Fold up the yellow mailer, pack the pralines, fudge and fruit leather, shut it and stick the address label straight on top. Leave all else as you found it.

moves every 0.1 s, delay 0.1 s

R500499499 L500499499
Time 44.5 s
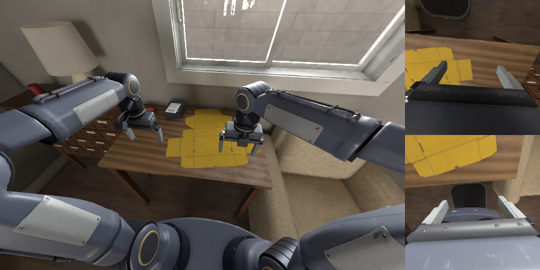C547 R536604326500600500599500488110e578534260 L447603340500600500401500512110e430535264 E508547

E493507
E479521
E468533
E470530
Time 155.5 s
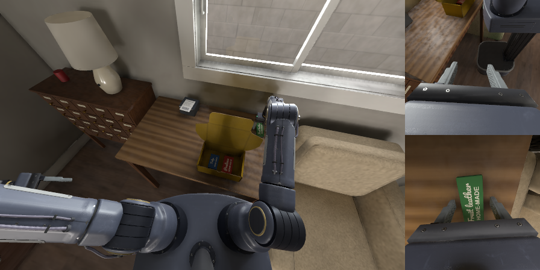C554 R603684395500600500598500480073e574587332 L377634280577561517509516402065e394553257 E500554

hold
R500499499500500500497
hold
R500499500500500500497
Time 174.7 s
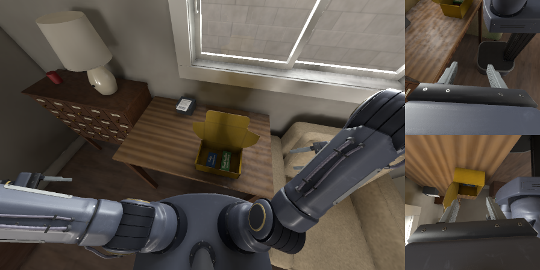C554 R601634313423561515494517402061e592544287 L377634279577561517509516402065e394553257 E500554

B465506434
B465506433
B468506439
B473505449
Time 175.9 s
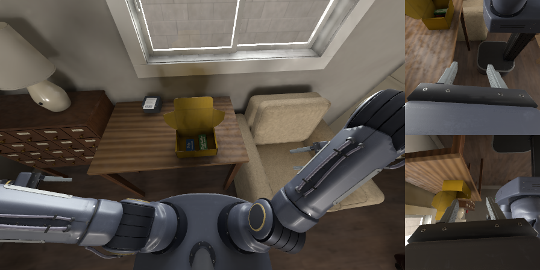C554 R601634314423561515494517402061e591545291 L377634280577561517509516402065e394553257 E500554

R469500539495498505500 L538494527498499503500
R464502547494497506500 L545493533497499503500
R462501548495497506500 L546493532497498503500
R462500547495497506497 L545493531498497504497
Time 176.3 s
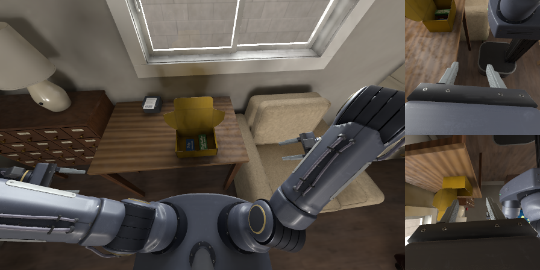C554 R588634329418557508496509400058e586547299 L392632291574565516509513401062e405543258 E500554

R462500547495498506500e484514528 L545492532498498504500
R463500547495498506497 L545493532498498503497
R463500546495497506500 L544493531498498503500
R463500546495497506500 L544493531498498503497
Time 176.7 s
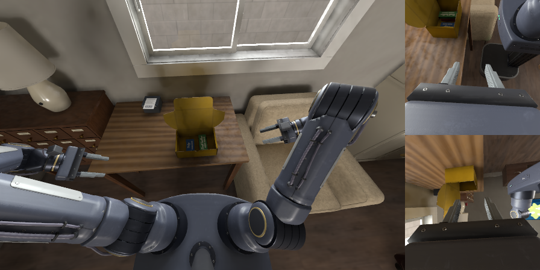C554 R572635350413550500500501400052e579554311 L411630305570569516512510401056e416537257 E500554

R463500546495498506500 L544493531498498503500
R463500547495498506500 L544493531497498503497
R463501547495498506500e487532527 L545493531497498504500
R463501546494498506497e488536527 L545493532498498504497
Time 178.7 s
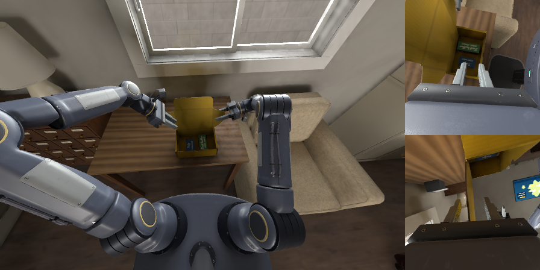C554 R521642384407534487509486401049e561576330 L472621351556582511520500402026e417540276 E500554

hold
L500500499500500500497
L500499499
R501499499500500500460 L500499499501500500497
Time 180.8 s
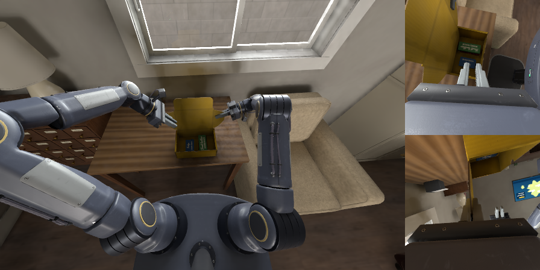C554 R521642384407534486509485402002e561576330 L472620351557582511520500402014e417540277 E500554

L533471533501503493500
L532470533501503493500
L530471531501502493500
L531472532501502493500
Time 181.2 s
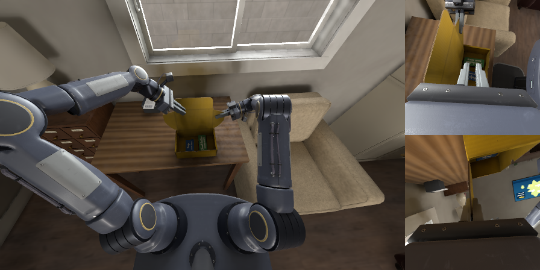C554 R521642384407534486510485402002e561576330 L484610364564576510516500401014e418544287 E500554

L531478534501503494500
L531485538501503495500
L528497541501503497500
L527506542501504499500
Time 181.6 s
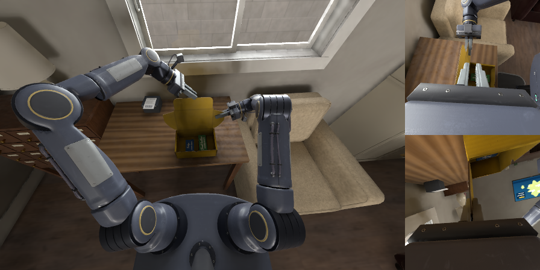C554 R521642384407534486509485402002e561576330 L499600382571570507511499401014e427554308 E500554

L525515538501504500500
L524522532501503500500
L521534517
L517539499e500516510
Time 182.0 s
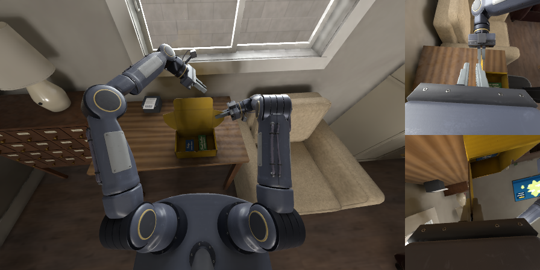C554 R521642384407534486510485402002e561576330 L509608397571570504505500400014e439567322 E500554

L511523480501499499500
L506502468500497500500
L504492464500495503500
L503496465500494506500
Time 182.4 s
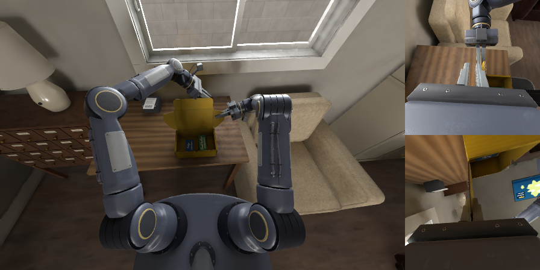C554 R521642384407534486510486401002e561576330 L514616389571570506509500400013e434561316 E500554

L502508462499493510500
L501521460497492513500
L497533469495491515500
L494538481495491516500
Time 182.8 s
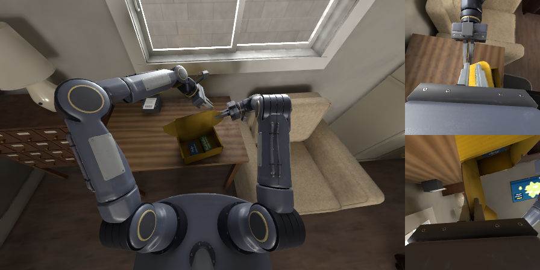C554 R521642383407534485512487402005e561576330 L515621375559580513520501402012e437549307 E500554

L494537494495492516500
L495533501495493515500
L494531504494494512500
R501499499498501501500 L496522507496495507500
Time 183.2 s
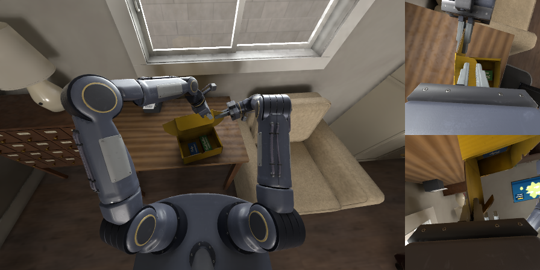C554 R521642384407535486510487401002e561576330 L514634374540591514531501405014e448549309 E500554

L496512506
L497506502
L494497493501501497500
L489492483503505493500e472494490
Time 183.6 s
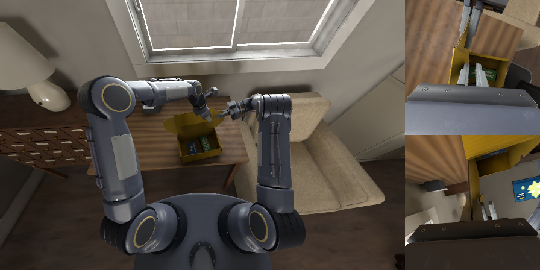C554 R521642384407535486509486401002e561576330 L513638375536592513534500406013e448550309 E500554

R499499498 L482494479510514488500e452497488
L478500478517522484500e437507489
L476503479520524483500e431519491
L477503481521523484500e431531493
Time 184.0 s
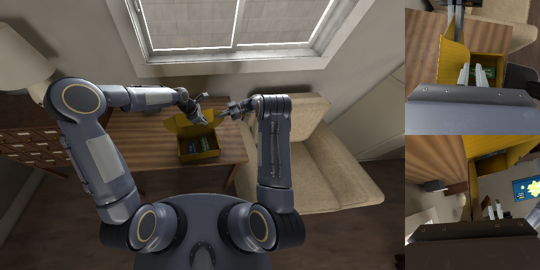C554 R521642384407534486509486401002e561576330 L506637366557580518512513402014e424552304 E500554

L474497484525522486500e431536486
L468489486530520486500e434536475
L465482490533516487500
L464479492534514488500
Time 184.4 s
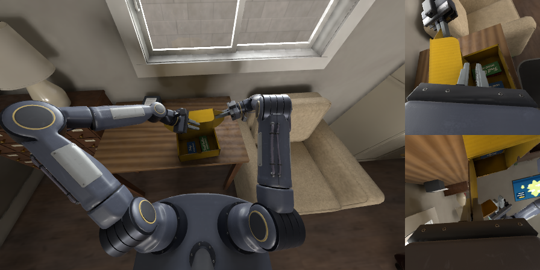C554 R521642384407534486509485402002e561576330 L494634359577558525489550414014e396567293 E500554

L463479494535512489500
L458478496537509489500
L453481502536502489500
L447486511532492489500
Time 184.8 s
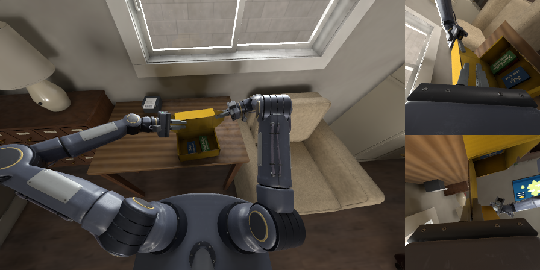C554 R521642384407534486510486401002e561576330 L478626357589530535490587452014e375595275 E500554

L455491513523488491500
L477496507511493496500
hold
hold
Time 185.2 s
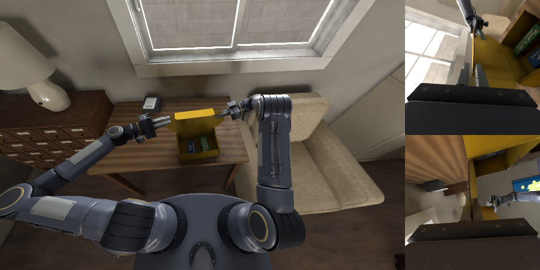C554 R521642384407534486509486401002e561576330 L463623361586510551502597478014e371612265 E500554

hold
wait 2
L501499498
hold
hold
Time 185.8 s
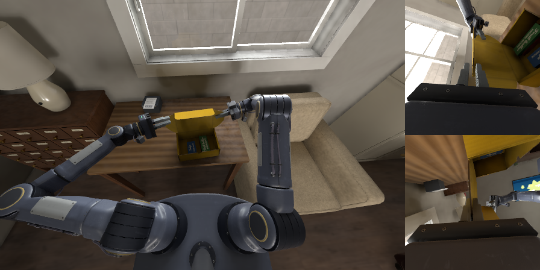C554 R521642384407534486509486401002e561576330 L464623361586510551502597477014e371612265 E500554

hold
L501499499500500500536
hold
hold
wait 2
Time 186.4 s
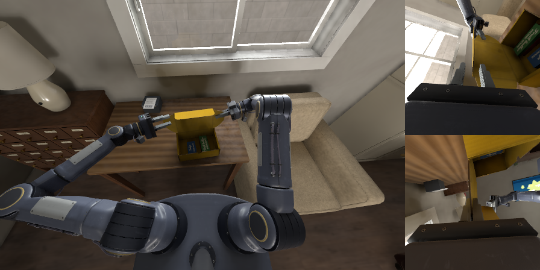C554 R521642384407534486509486401002e561576330 L464623361586510551502597477045e371612265 E500554

hold
L502498495498497500500
L504496490495493499500
L512497494494492499500
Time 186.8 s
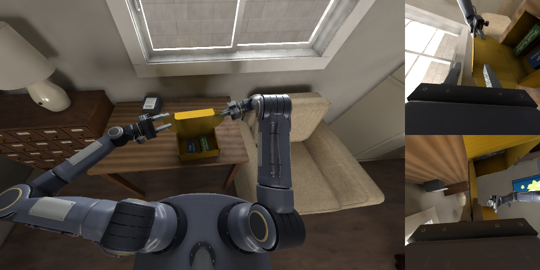C554 R521642384407534486509486401002e561576330 L464622359583511554504596474050e371609263 E500554

L523501506
L530504517
L531504521
L531503520
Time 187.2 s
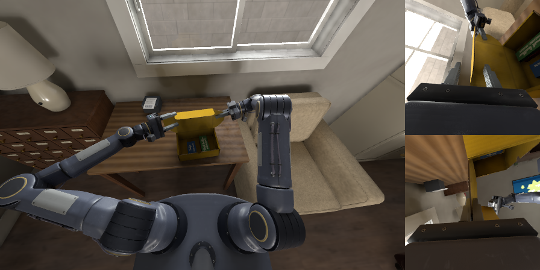C554 R521642384407534486510486401002e561576330 L475624365581513557505596471050e374607275 E500554

L531504519
L524503515
L512501507
hold
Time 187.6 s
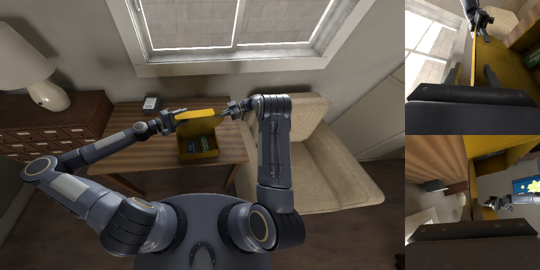C554 R521642384407534486509486401002e561576330 L485625371581513557505596471050e378608288 E500554

L500499498
hold
R500499499500500500512 L500499499500500500460
L500499499500500500460
L500499499500500500460
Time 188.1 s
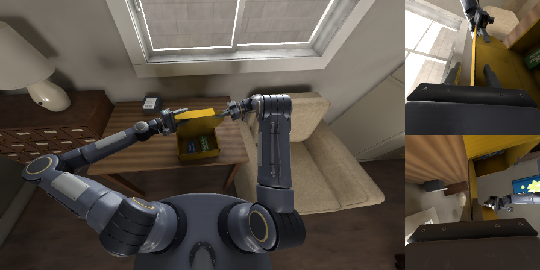C554 R521642384407534486509486401003e561576330 L485625371581513557505596471050e378608288 E500554

hold
R501500499 L501499499500500500460
hold
hold
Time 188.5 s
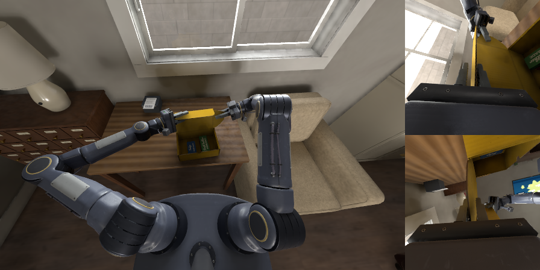C554 R521642384407534486509486401014e561576330 L485625371581513557505596471009e378608288 E500554

hold
hold
L500499499
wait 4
L500499499
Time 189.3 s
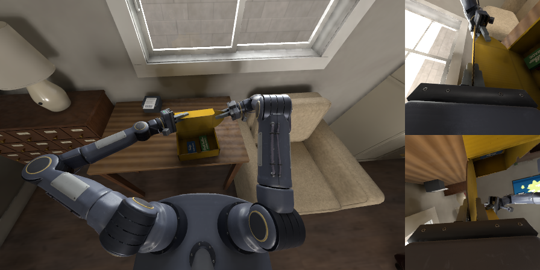C554 R521642384407534486509486401014e561576330 L485625371581513557505595471002e378607288 E500554

L499499499
hold
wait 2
R521491502e508503501
R541484505e518506501
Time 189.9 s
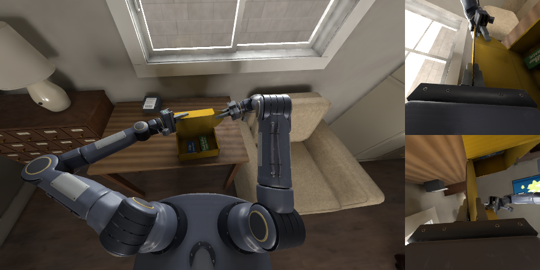C554 R522642384407534486510486402014e562576330 L485625371581513557505596471002e378607287 E500554

R547485511502499499500e522513503
R538492516504497497500
R518503522508494494500
R499512527511491492500
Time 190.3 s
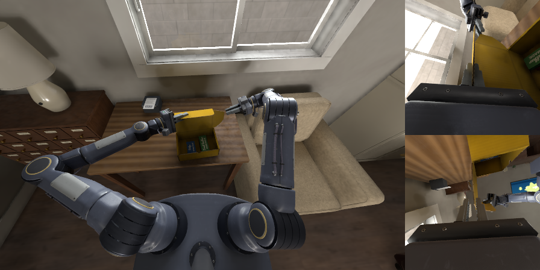C554 R540637391409538485512490401014e570585332 L485625371581513557505596471002e378608287 E500554

R483516522511492492500
R468517504507496494500
R465513485503499496500
R483504472500501499500
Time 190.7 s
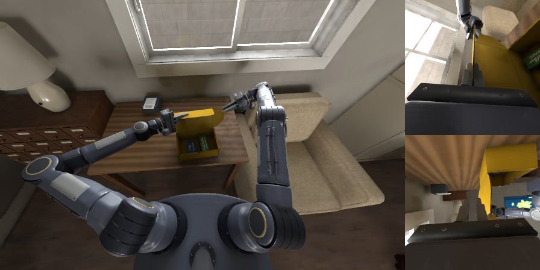C554 R530644396415549482521500402014e562587334 L485625371581513557505596471002e378608287 E500554

R502498466500503502500e493464487
R508495466500504503500
R502494467499504504500 L500499500
R490494465499505506500
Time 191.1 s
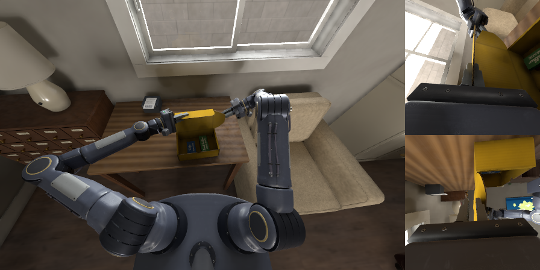C554 R530644383413547486516501401013e561571327 L485625371583513555505595471002e378608287 E500554

R478497468499506507500
R469500476499507508500
R466503487499507509500
R468504496499506509500e492503503
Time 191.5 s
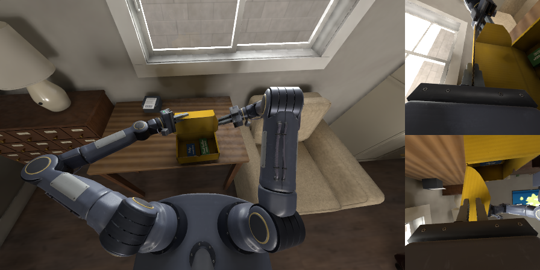C554 R520643372407537495506501400014e560564323 L485625371582514556504595470002e378607287 E500554

R472504503499505507500e490507506
R476504507500503505500
R481504509500502503500
R487503509
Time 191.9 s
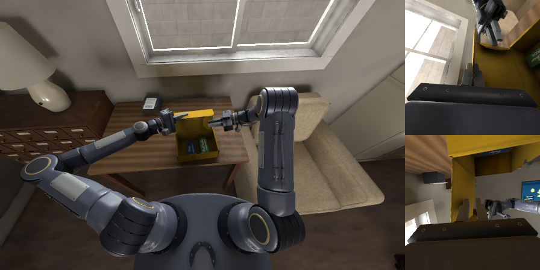C554 R509645373404528501499500400014e557567325 L484625372581513557505595471002e378608287 E500554

R497500504500500500500
R510496493500498499500
R520493481506500498500
R525490472519507497500
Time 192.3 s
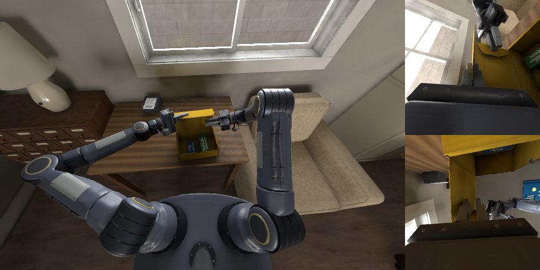C554 R510645373404528500500500400014e558565324 L485625372581513557505596471002e378608287 E500554

R524488469530511496500e516464471
R518487472534510494500e513469471
R512487478535508491500e510475474
R508486484535506489500e507479477
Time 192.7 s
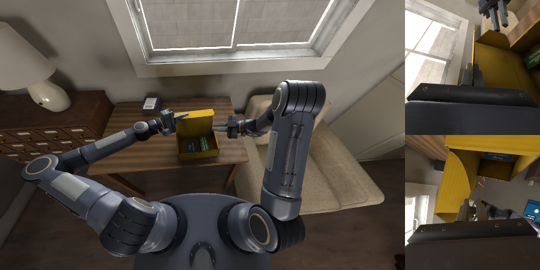C554 R518640361408529527487543410014e564551312 L485625372581513557505596471002e378607288 E500554

R505484489536505487500
R501480495535504486500
R496474505533502486500
R490465518531501486500
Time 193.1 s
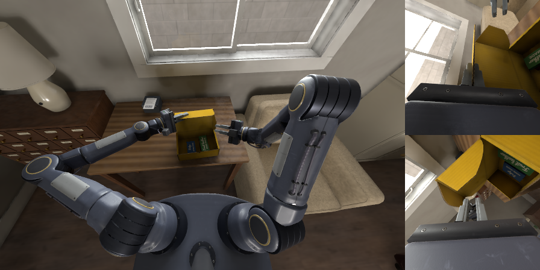C554 R520632358416525548494583445014e566543302 L485625372581513557505596471002e378608288 E500554

R489466523524501489500
R493479514513501494500
R499494503504500498500
hold
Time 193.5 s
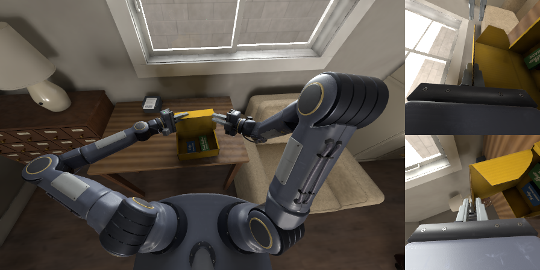C554 R516622365420521556505596471014e564540297 L485625372581513557505596471002e378608288 E500554

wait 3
R501500499
hold
R501500500
hold
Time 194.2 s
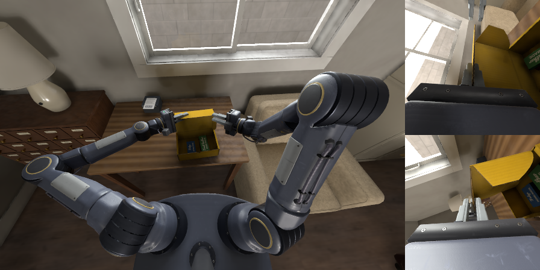C554 R516622365420521556505596471014e564540297 L485625372581513557505596471002e378608288 E500554

hold
R497500498501500500522
R493502498503501500500
R486503504
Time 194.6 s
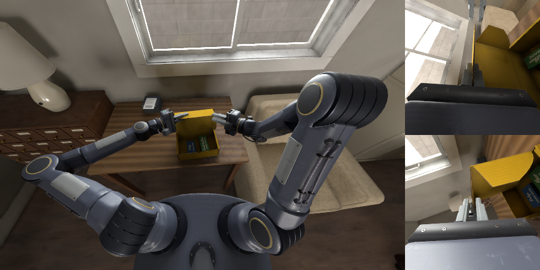C554 R515622365420520556505596472015e564540298 L485625372581513557505596471002e378608288 E500554

R481504511501500501500
R479504514e483508514
R479505515
R479504515
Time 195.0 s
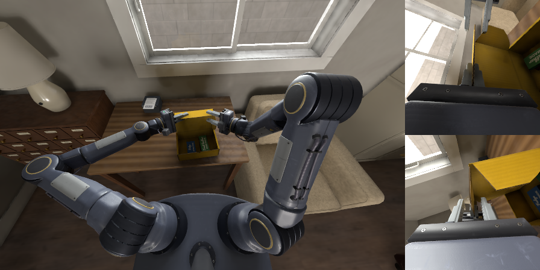C554 R507624370420519556504596474036e557543303 L485625372581513557505596471002e378608288 E500554

R480504513
R488502507
hold
hold
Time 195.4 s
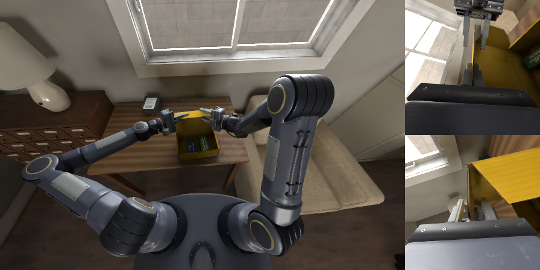C554 R500626375420519556504596474036e554545306 L485625372581513557505596471002e378608288 E500554

hold
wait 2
R501499500
hold
R501499499
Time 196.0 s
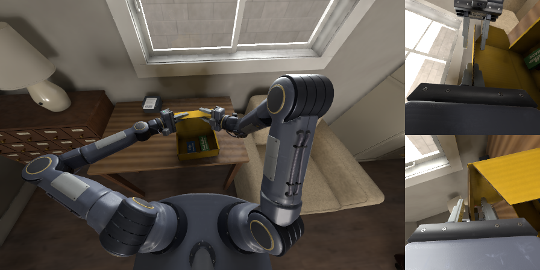C554 R500626375420519557504596474036e554545306 L485625372581513557505596471002e378608288 E500554

hold
hold
R501499499500500500464 L501499499500500500512
hold
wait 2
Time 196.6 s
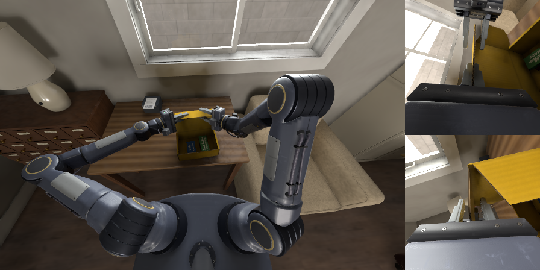C554 R500626375420519557504596474019e554545306 L485625372581513557505595471014e378607288 E500554

hold
hold
hold
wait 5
L483496486
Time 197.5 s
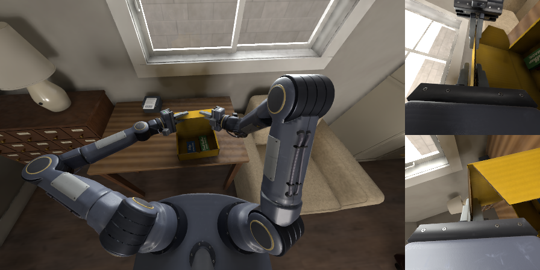C554 R500626375420519556505596474002e554545306 L485625372581513557505595471014e378608288 E500554

L465494474
L455493469499500500500
L458496473495501499500
L459505482484503498500e496478465
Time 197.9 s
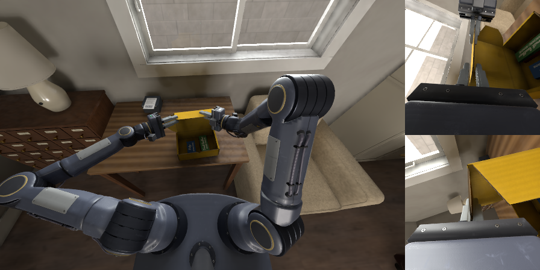C554 R500626375420519556505596474002e554545306 L468623360581515557505594468014e372604267 E500554

L462512491473505497500e503464485
L463516496467506497500e508459501
L464517498465506497500e510464512
L467518506465504497500
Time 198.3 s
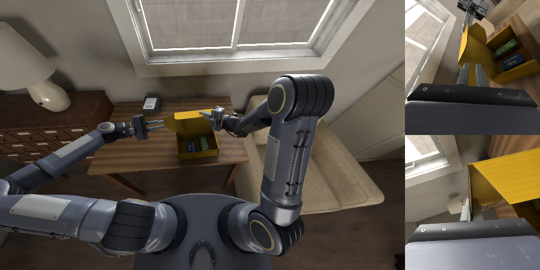C554 R500626375420519557505596474002e554545306 L451630358586532539506570429014e374589264 E500554

L472518516465501497500
L481518530466497499500
L487519541467494500500
L491518545470493501500e522511557
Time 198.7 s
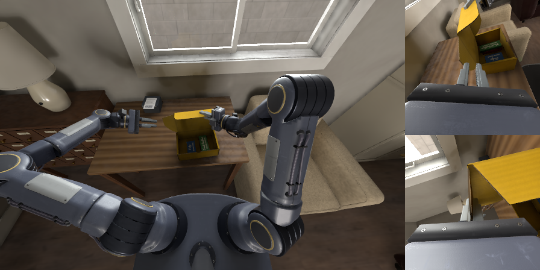C554 R500626375420519557505596474002e554545306 L441638370587544522511527404014e381585284 E500554

L496518543472494501500
L524514527483497501500
L550509508494501501500
L543503485500501500500
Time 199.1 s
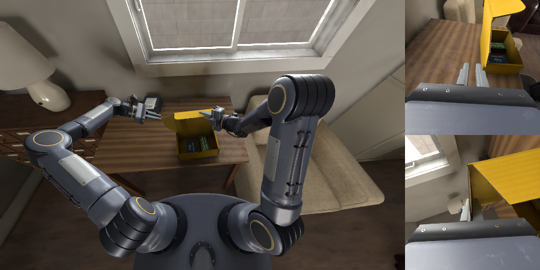C554 R500626375420519557505596474002e554545305 L450644382586550512514499401014e390588301 E500554

L519499470501499498500
L504496464501497497500e483491470
L507495466501496496500
L518495469501495494500
